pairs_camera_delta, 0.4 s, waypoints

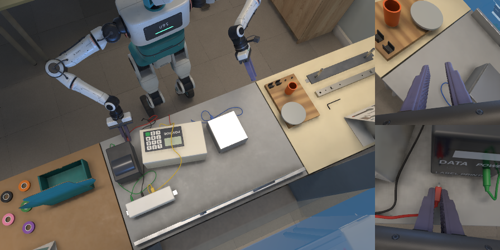R -338 79 1505, 16 73 67, -96 28 -9, 11. L 352 -258 1411, 45 74 49, -27 64 -72, 30. Base. Camera 1458, -1 -34 -94

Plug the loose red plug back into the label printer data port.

R: position x=+4 y=+3 z=-2 grip=+15 | L: position x=+0 y=+0 z=+0 | base forward=+0 left=+0 turn_left=+0.0
